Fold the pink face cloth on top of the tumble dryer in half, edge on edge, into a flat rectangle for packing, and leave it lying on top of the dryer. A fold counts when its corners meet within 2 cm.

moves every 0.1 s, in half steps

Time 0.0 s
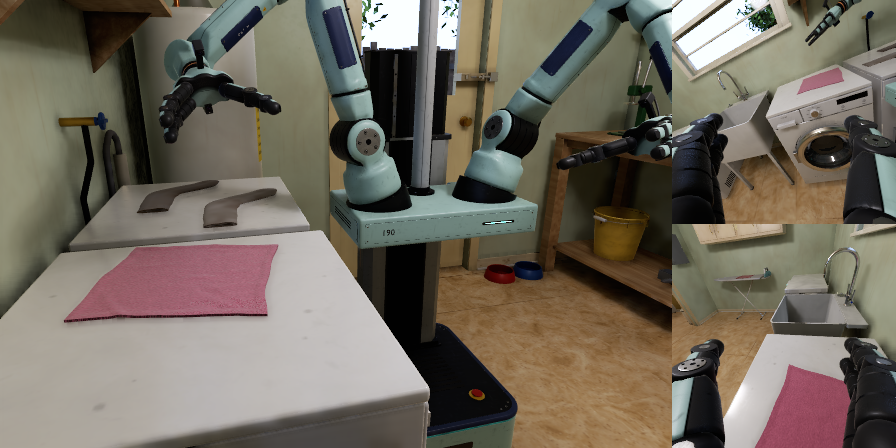C518 R454516449542534416409515461152t500408677i515590678m485590678e491442537 L628535454410518460468534588152t500592677i515409678m485409678e674456538

hold
R497502498t500504500i500497500m500497500 L492500497500498500500t500496500i500504500m500504500
R494504494t500507500i500493500m500493500 L482502496501496498500t500493500i500508500m500508500
R490508489501502503500t500510500i500490500m500490500 L468502492503494499500t500490500i500510500m500510500
R488510485502502504500t500510500i500490500m500490500 L455504489503492499500t500490500i500510500m500510500
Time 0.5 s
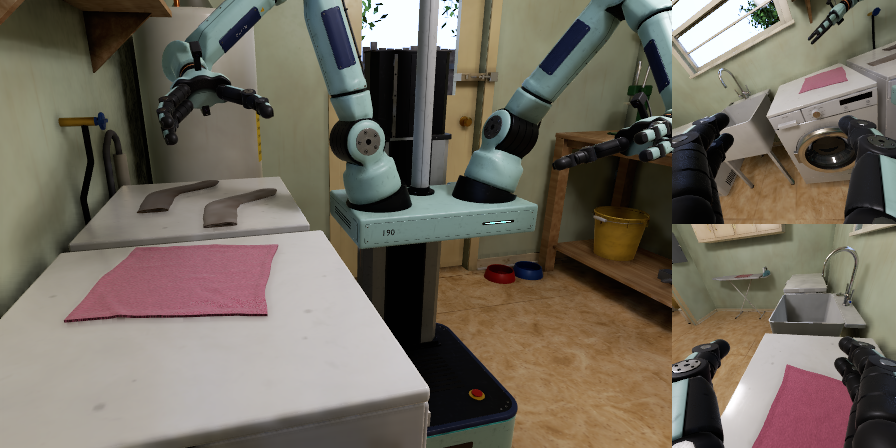C518 R452518447541535416409514461141t500418677i515581679m485581679e490443537 L624536452412519457465533588141t500583677i515419678m485419678e673455538

R483512482502502504500t500509499i500490499m500490499 L443504486504490498500t500491500i500510500m500510500
R480516478501502506500t500507499i500490499m500490499 L432504484505488496500t500493500i500510500m500510500
R475520475500502507500t500506500i500490500m500490500 L418506480505486496500t500494500i500510500m500510500
R474522470503504507500t500506500i500490500m500490500 L409508476507484497500t500494500i500511500m500511500
R472524469503504507500t500507500i500489500m500489500 L404510473507482497500t500493500i500511500m500511500
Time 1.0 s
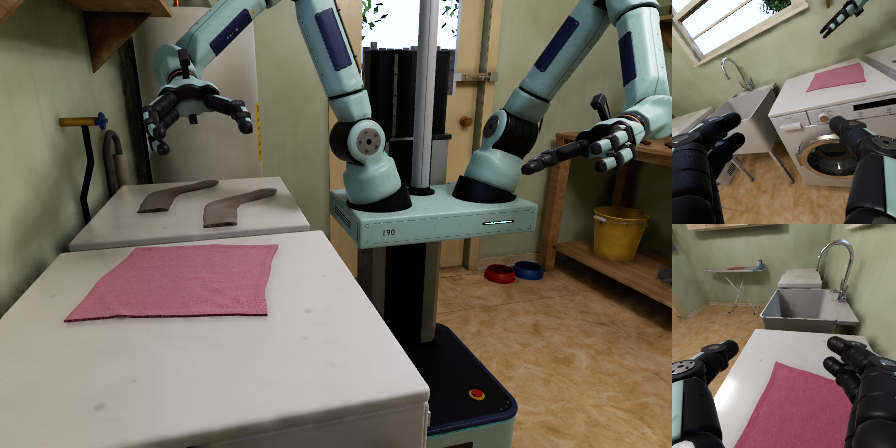C518 R446523440538539416408510463113t500429677i515565678m485565678e485445534 L603537446417523449456530585113t500571677i515436678m485436678e666452537

R470524469502504508500t500508500i500489500m500489500 L403510475508482495500t500493500i500511500m500511500
R471524470502504508500t500508500i500489500m500489500 L404510476508482495500t500492500i500511500m500511500
R473522471503504507500t500508500i500489500m500489500 L406508477508482495500t500492500i500511500m500511500
R475522472503504507500t500508500i500488500m500488500 L409510476505482496500t500491500i500511500m500511500
R475524472502504508500t500509500i500488500m500488500 L411510477505482496500t500491500i500511500m500511500
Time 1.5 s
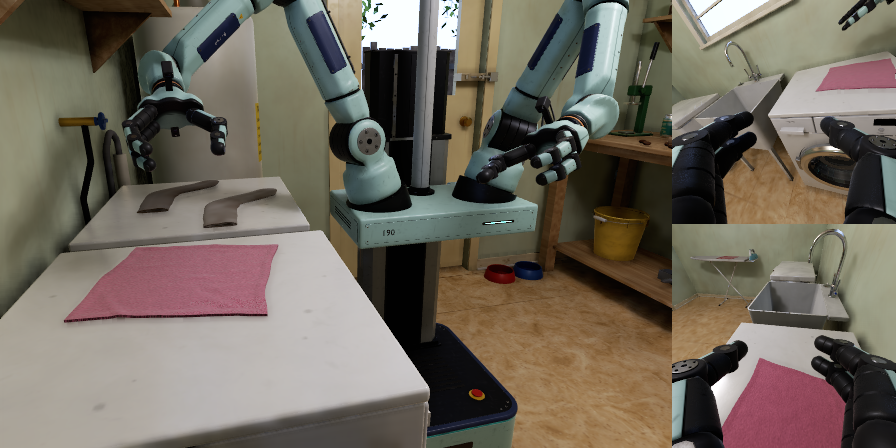C518 R439529433533543416406505466083t500441677i515547678m485547678e478448530 L579540439427529438444526579084t500559677i515452678m485452678e655450531

R475524472502504508500t500509500i500488500m500488500 L411510477505482496500t500491500i500512500m500512500
R475524472503504507500t500509500i500489500m500489500 L409510476505482496500t500491500i500512500m500512500
R475526472503504507500t500509500i500489500m500489500 L407512475508482495500t500491500i500512500m500512500
R473526471502504508500t500510500i500495500m500495500 L405512474508482495500t500490500i500505500m500505500
R473526471502504508500t500511500i500495500m500495500 L401510474507482497500t500489500i500505500m500505500
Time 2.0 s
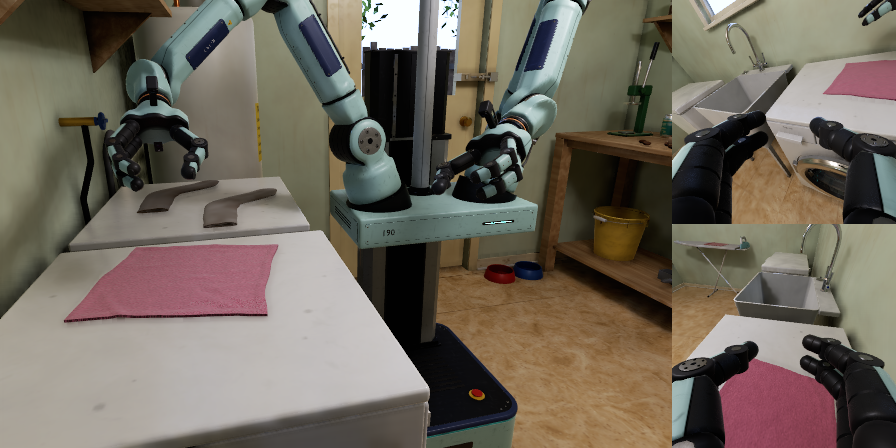C518 R432536425528546416405499468054t500456677i515533678m485533678e471452526 L554544432438536430434523571055t500544677i515467678m485467678e634449524

R476524474503504507500t500511500i500496500m500496500 L405512474505482496500t500489500i500503500m500503500
R482520479503504507500t500511500 L427510481505486496500t500489500i500503500m500503500
R487514487t500504499i500496499m500496499 L450506485502488497500t500494500e420504511
R490510489501502503500t500501500i500499500m500499500 L461504487501490498500t500498499i500502499m500502499e412502523
R490512489501502503500t500502500 L457506490503492499500t500498500i500501500m500501500e401504535
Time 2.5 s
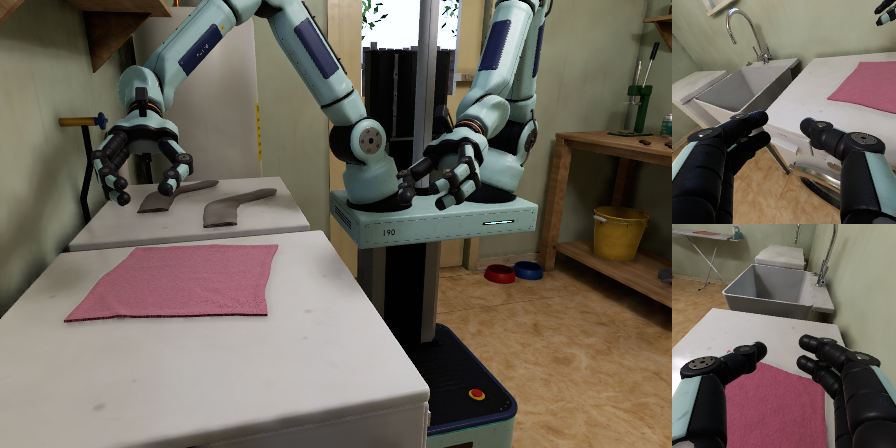C518 R428541420524548416405496470040t500466676i515529678m485529678e467454523 L538546427446540426427522565040t500533677i515471678m485471678e610450525

R489514488502502504500t500506499i500497499m500497499 L455504489503492499500t500498500e396510541
R490514486501502506500t500501500i500501500m500501500 L456506487501490498500e389518546
R488514485t500501500 L450506485502490497500e381526551
R483516485502502504500t500499501i500502501m500502501 L444508484504490498500e383534552
R483518485502502504500 L441508485504488498500e388542551
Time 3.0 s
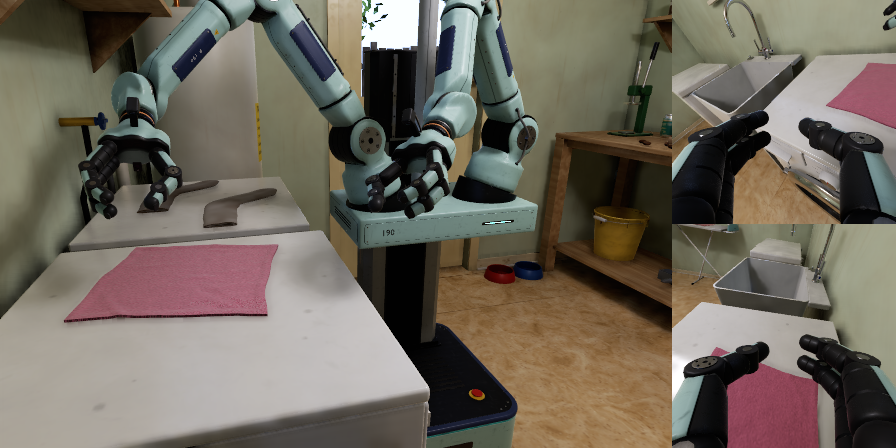C518 R424544417522550416404493471038t500469676i515529678m485529678e464457521 L526548424452543424423521560038t500531677i515471678m485471678e582456536

R486522482501502506500 L433512482504486498500e383558552
R482526477502504508500 L419514478505484496500e381572551
R475532475502504508500 L404518476505482496500e389584542
R476536474503504507500 L399520473505480496500e404588525
R478536475503504507500 L399524473505482496500
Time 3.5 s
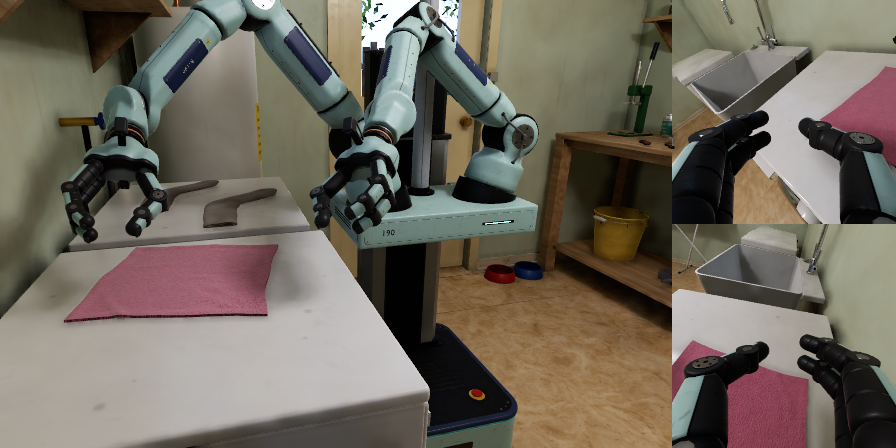C518 R418553410516553417404488473038t500469677i515530678m485530678e460462516 L502553417466548420415521549038t500531677i515471678m485471678e555473545

R480536476502504508500 L404526473505482496500
R480534478502504508500 L412528475507482497500
R485532483503504507500 L419528478507484497500
R488532485503502507500 L427526478504488498500e483558444
R489528488501502506500 L434526480504490498500e489556441
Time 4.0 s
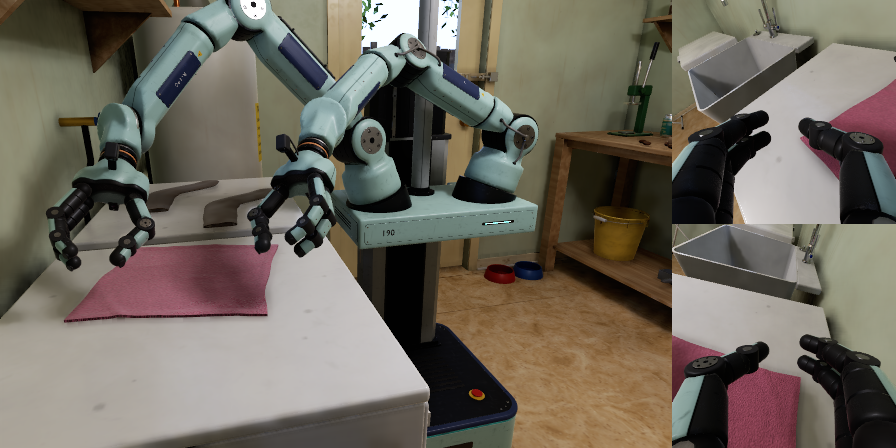C518 R414562405511556418405482475038t500469677i515530678m485530678e455467511 L480560410479554418410521538038t500531677i515471678m485471678e545491536

R490526489501502506500 L442524483504490498500e492558441
R493526493501502506500 L446526485503490499500e494566442
R496526495502502504500 L454528488503490499500e496572446
R498524496502502504500 L462532488503492499500e497576448
R499518497 L475530491503494499500e498566461
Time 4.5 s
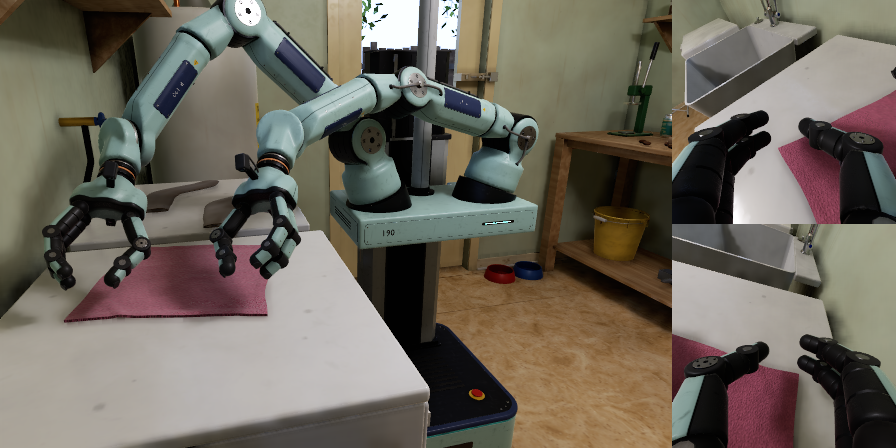C518 R412569403508557418405479477038t500469677i515530678m485530678e453471509 L469567407487557419407522530038t500531677i515471678m485471678e544510521

R501514498501502503500 L487528494502496501500e497548475
R500508500 L494516499500498500500
hold
hold
hold
R497520501e485512502 L497520501
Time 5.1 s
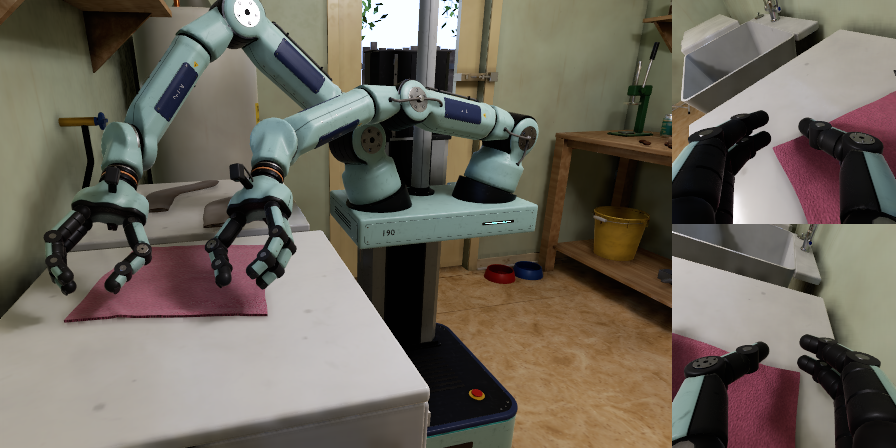C518 R412571403506558418405478477038t500469677i515530678m485530678e452471508 L467571406489557419407522528038t500531677i515471678m485471678e543517518

R493540503 L496540500e500524488
R489546503 L496548500e500528486
R493538500 L497538498e502524489
R499528502 L499530502e501518491
R498526503 L499524502
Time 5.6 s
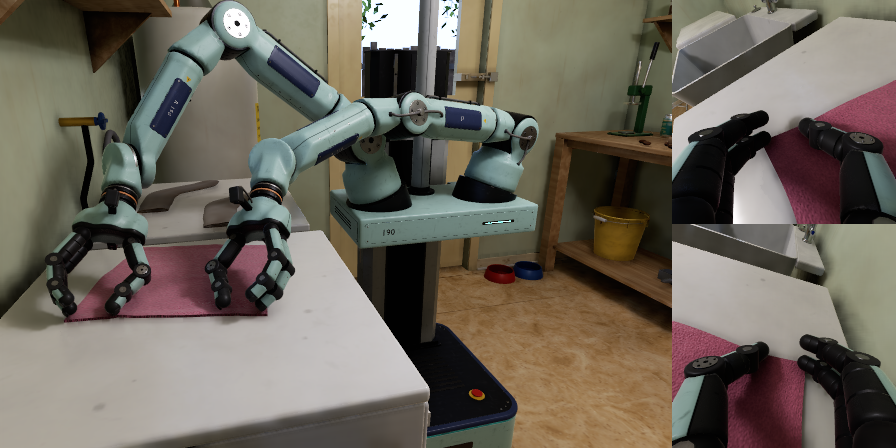C518 R410580403506558418405478477038t500469677i515530678m485530678e447477507 L466580406489557419407522528038t500531677i515471678m485471678e543523515

R499520502 L500520500
R499518502 L501516498t500501500
Rt500499500 L501516498
hold
hold
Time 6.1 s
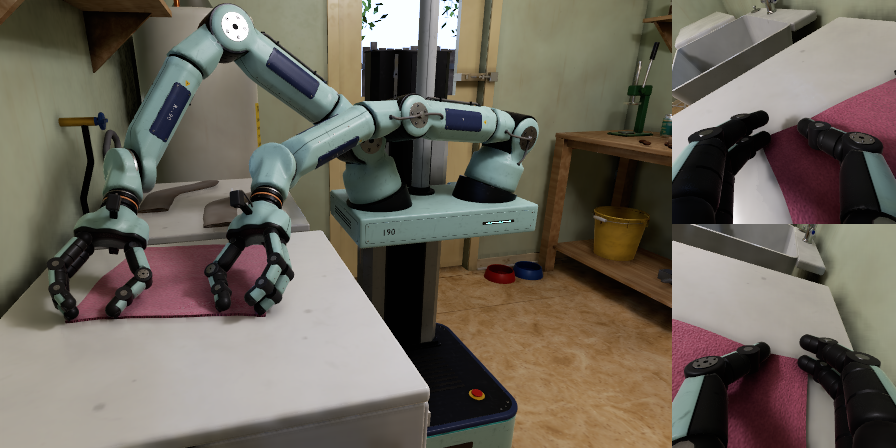C518 R411582403507557418405479477037t500471676i515530678m485530678e446479507 L466582406488556418406521528036t500529676i515471678m485471678e543524515

R499510502502498504500t500499501i500499500m500499500 L500510500502502497500t500499500i500502499m500502499
R502506501502496508500t500503500i500496499m500496499 L498506499501502494500t500496499i500504499m500504499e506508490
R502506501501494510500t500506498i500494498m500493498 L497506501500504488500t500493498i500507498m500507498e507516488
R503506502501494513500t500509498i500492498m500492498 L498506499500506488500t500492498i500507498m500508498
R502506501501494513500m500493499 L497506501499508487500i500506499
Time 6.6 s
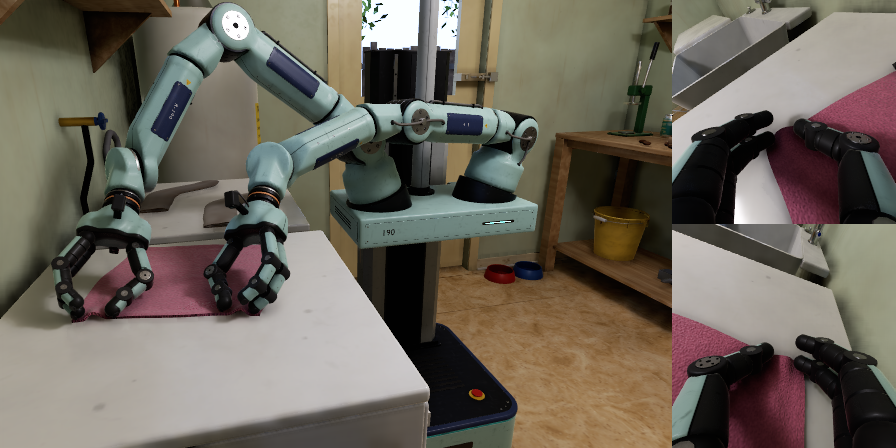C518 R412582403507557418407473473024t500477675i515523676m485523677e446478507 L465582406488557419409527532023t500523675i515478676m485478676e544525513

R502506501501492513500t500506499i500495499 L498506499499508487500t500494499i500504500m500505500
R502506501500492512500t500505499i500496500m500496500 L498506499499508487500t500495499i500503500m500504500
R501506503499492513500t500505499i500496500m500496499 L498506499499508487500t500495499i500503500m500504500
R501506503500492514500i500497500 L497506501500508486500t500495499i500504499
R501506503500492514500t500504499i500497499m500496499 L497506501500508486500m500503499
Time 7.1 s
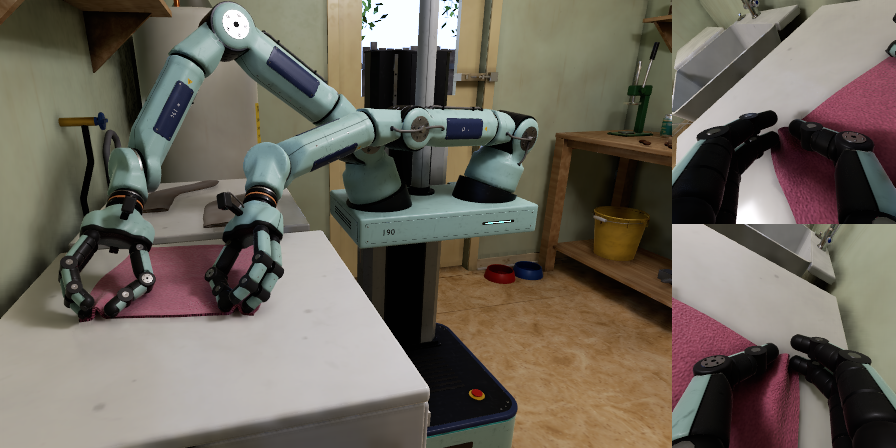C518 R413582403507557418413463467013t500482674i515517676m485518676e446478507 L463582407488557419415537538011t500517674i515483676m485483676e544529513

R502506504501494510500t500504500i500497500m500497500 L498504499499506490500t500496500i500503500m500503500
R501506503500496507500 L497504501499504494500
R501504503t500503500i500498500m500498500 L497506501t500496499i500502500m500503500
R501504503t500503500i500497500m500497500 L499506502t500496499i500503500m500503500
Rt500503500m500497500 L499504502501500498500t500496499m500503499
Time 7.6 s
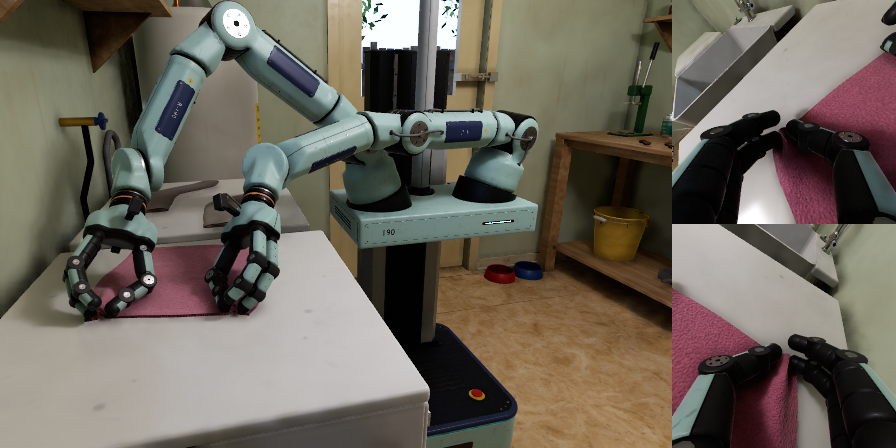C518 R414582404507557418415460465005t500487674i515514676m485515676e447477508 L462582407488557419417540540004t500513674i515487676m485486676e544531513

R499502502t500503500i500497500m500497500 Li500503500
R499492502t500503499i500497499m500496499 L499490502t500497500i500503500m500503500
R502478504t500503499 L498478503m500503500
R503466507t500503499i500498499m500496499 L499466506500504500500t500498500i500502500m500504500
R503462511i500498500 L501462510500508500500t500497499i500502499m500504499
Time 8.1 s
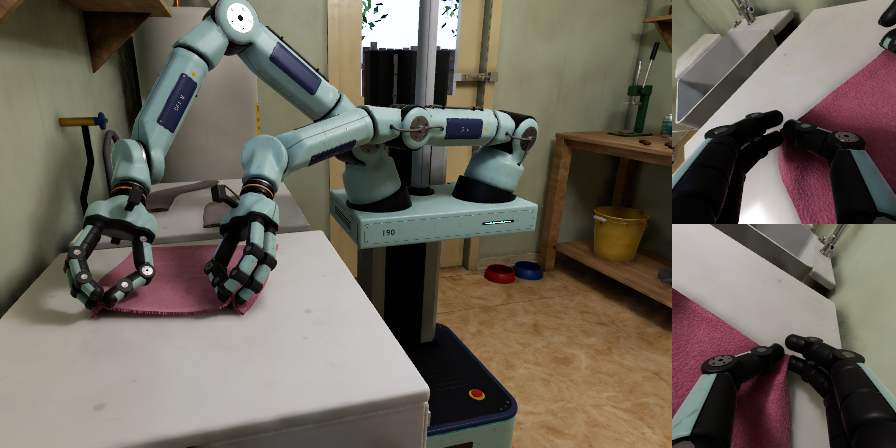C518 R414577405506557418415460465000t500489673i515510675m485512676e449474509 L462577408487557419418540541000t500510674i515490676m485489676e544528513

R499458516 L501456517500510500500i500503499e516408505
R499456525 L500456526500512500500t500497499m500504499
R499462525t500503499i500499500m500497499 L501462524500510500500
Lt500497499
R501498503 L501498503
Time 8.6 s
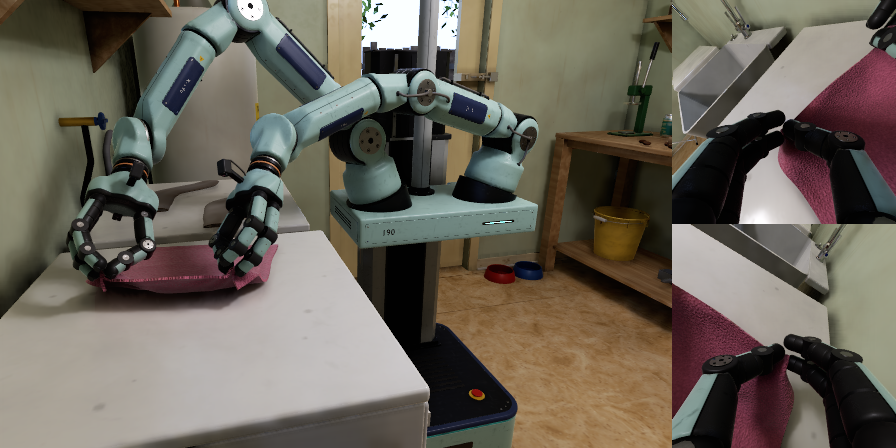C518 R414569410506557418416459465000t500490673i515509675m485512676e453468513 L462569413481557420421540547000t500510674i515493675m485490676e547509516

Rm500496499 Lt500496499
hold
hold
Ri500499500 L500500500i500501501m500505499
hold
Lm500505498
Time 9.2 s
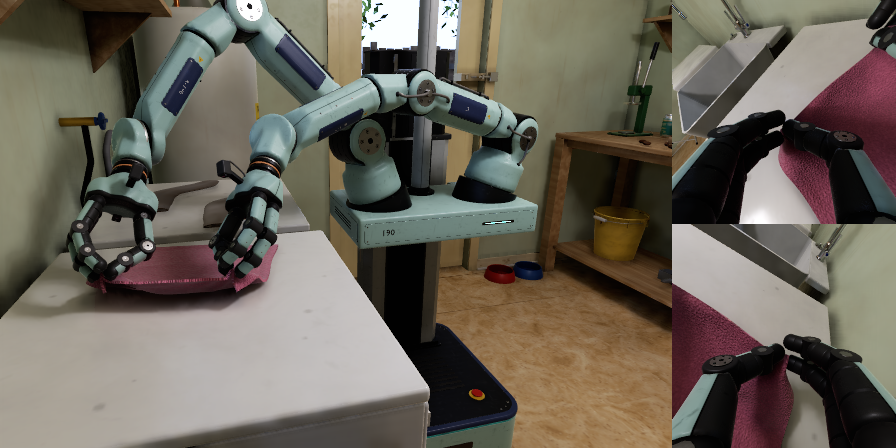C518 R414569409507558418416460465000t500490673i515508675m485511676e453468513 L462569412481557420421540547000t500509674i515493676m485489677e547509515

Rt500503499 Lt500495498i500502499m500505498e506500490
hold
R501498503 L502498501e510498487
R498482522 L501482522500506500500i500501500m500506498
R496464547 L500464545500512500500
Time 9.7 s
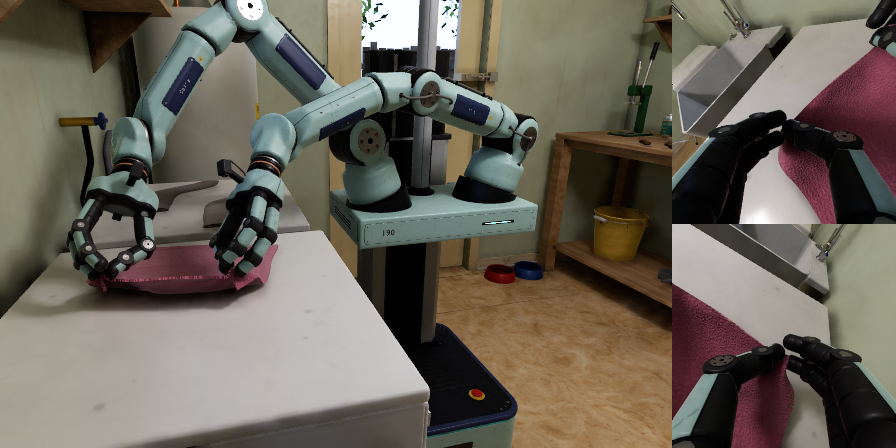C518 R414568411507558418415460465000t500490674i515508675m485511676e454467514 L462568414480557420422540548000t500509674i515494675m485489677e550506514

R497456569 L501454567500516500500
R496464578m500496499 L503466575500518500500
R494480581 L502480577503518499500
R494492581 L500492580503516499500
R496504582t500504499 L501504578500516500500
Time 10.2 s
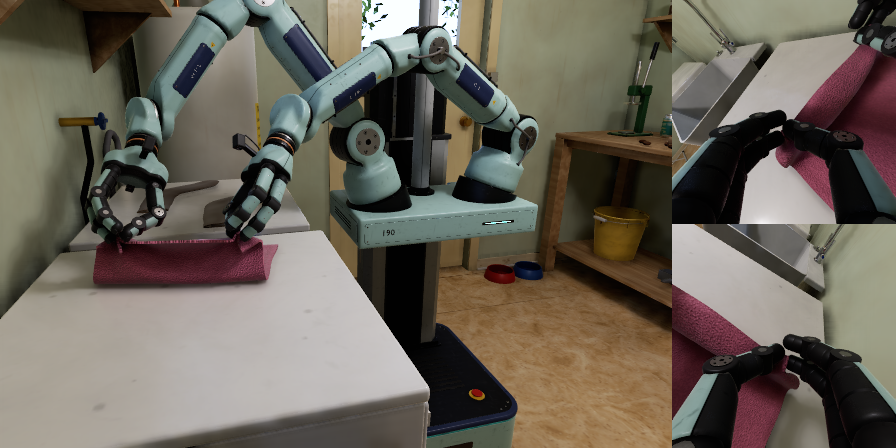C518 R412561431506557418416459465000t500490674i515508675m485511676e461459523 L461561433468557424431540560000t500509674i515494676m485490677e555485524

R495518580 L500518575500518500500e503460552
R494530570i500499500 L501528567501516498500e496472547
R495536561m500495499 L502534558501516498500
R497534550 L501536548503514499500
R499528539t500504499i500499500 L502530539503510499500
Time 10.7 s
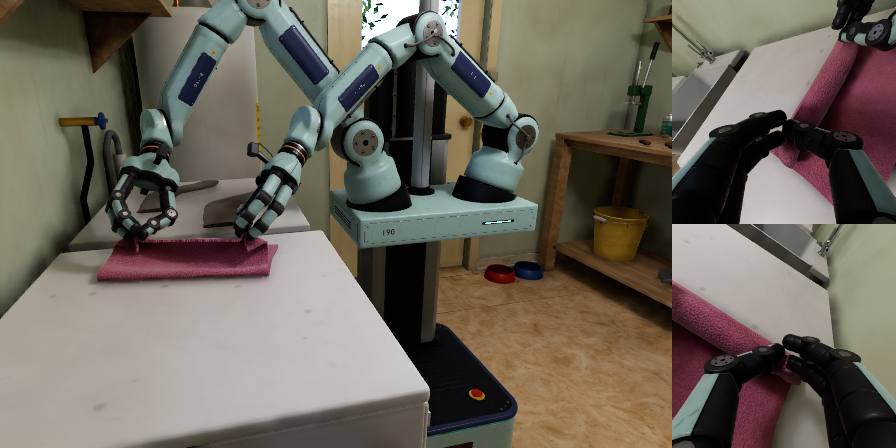C518 R411568449506557418416460465000t500490674i515507675m485511677e459459526 L461568450457557430440540570000t500510674i515494676m485490677e554478536

R500518523 L502516523500506500500
Rt500505498i500499500m500495498
Ri500499500m500494498
Rt500505498
hold
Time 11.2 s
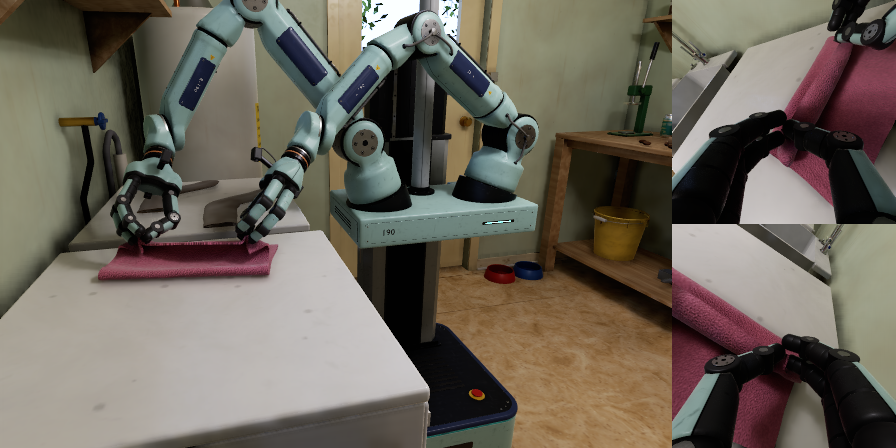C518 R411570452507557418415460465000t500490675i515506675m485511677e458460527 L461570453455557431442540571000t500510674i515494676m485490677e554478538

Ri500499500
hold
Le511500479
L500500500e520500461
Le520500456
Le519502458
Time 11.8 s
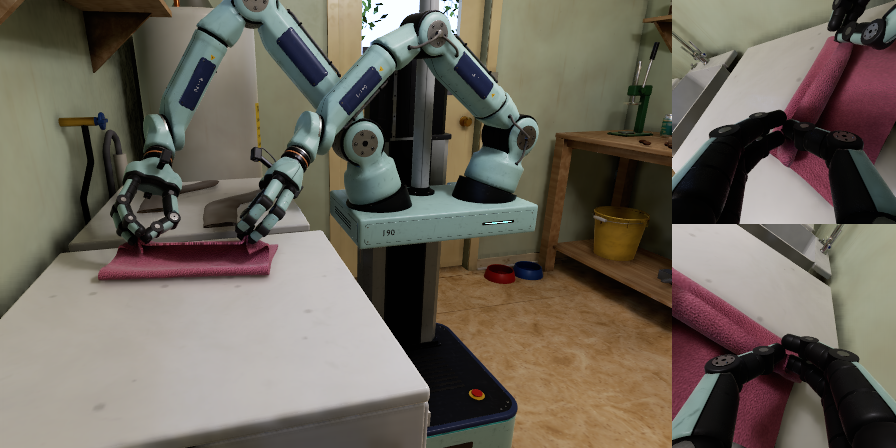C518 R411570451507558418416460465000t500491675i515506675m485511677e458460527 L461570453456557431442540571000t500510674i515494676m485490677e557478532

Le519504458
Le521506459
Le519508458
Le519510458
Le519512458
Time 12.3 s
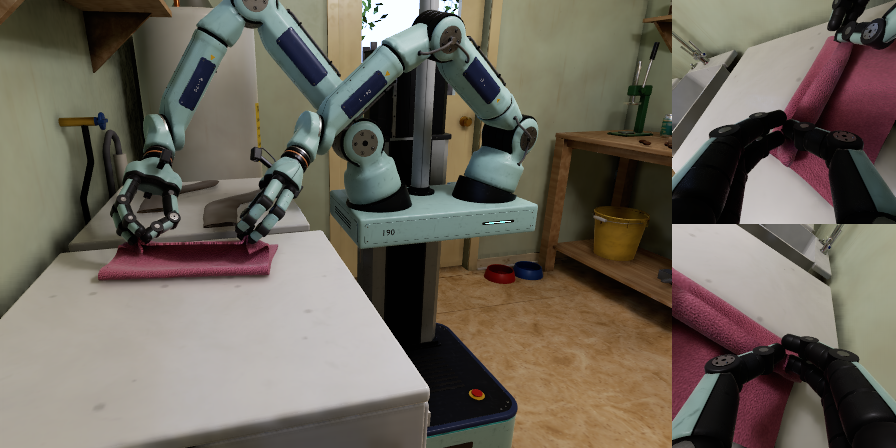C518 R411570452507558418416460465000t500491675i515506675m485511677e458460527 L461570453456557431442540571000t500510674i515494676m485490677e562479521

Le519514458
Le519516458
Le518518459
R499500502 Le517520461
R499502509 L498500518
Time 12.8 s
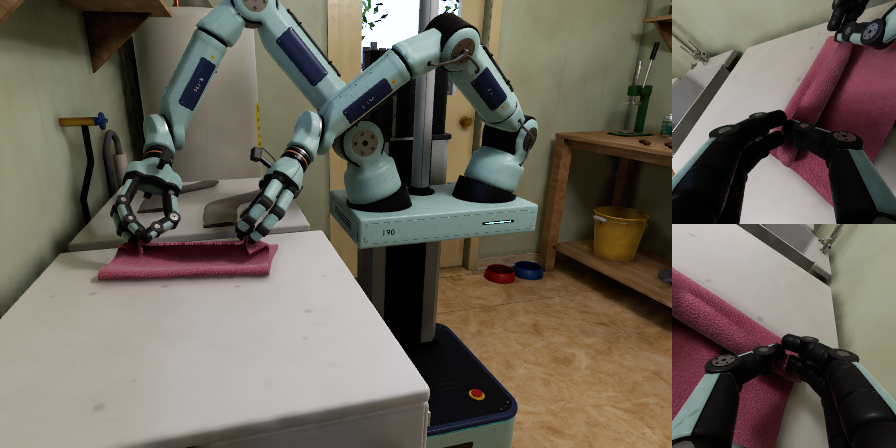C518 R411570452507558418416460465000t500491675i515506675m485511677e458460527 L461570453456558431442540571000t500510674i515494676m485490677e567484510

R499504521 L498504541e497498505
R500510531 L497510554
R499516535 L498518548
R499524532 L499524539
R499528532 L499528535
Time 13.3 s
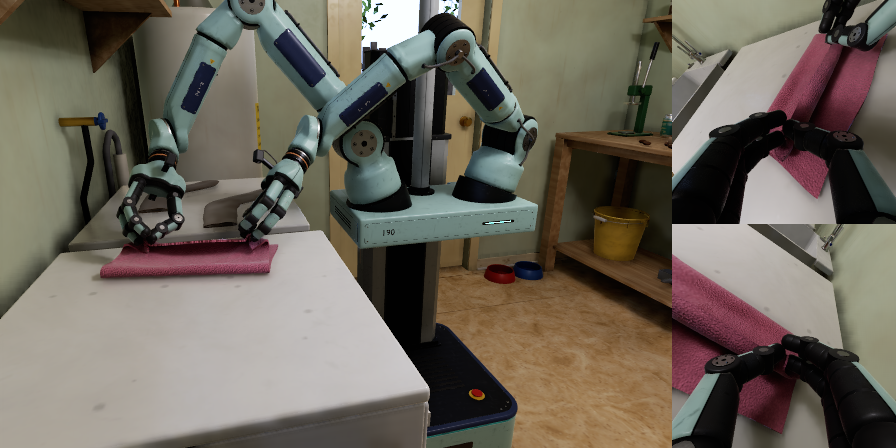C518 R410573459506557418416460465000t500491675i515506675m485511677e456461528 L460573464455557431442540571000t500510674i515494676m485490677e565483513

R499528528 L499528528
R500526523 L499528525
R499518513 L499518516
hold
hold
